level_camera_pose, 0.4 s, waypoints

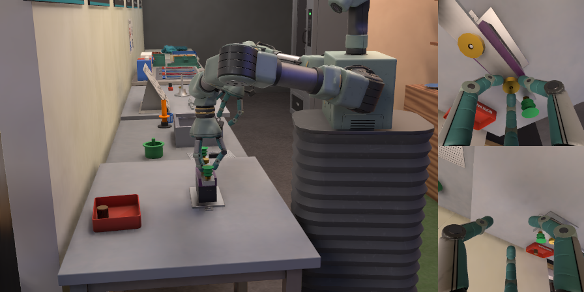R 2 369 1735, -41 91 -3, 8 1 -100, 70, tips 0 -43 146, 37 21 147, -37 21 147. L -43 459 1441, 1 99 -10, 100 -1 -1, 31, tips 0 23 146, 20 -12 147, -21 -11 146. Base. Camera 579, 0 27 96, 100 1 0
R500592684459591497508501400070t500500500i500500500m500500500 L489615610501599490600499499031t500500500i500500500m500500500 B500500500

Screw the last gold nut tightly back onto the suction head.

Rt500500501i501501500 L489614611501599490559508581041t500505501i504498500m497498500
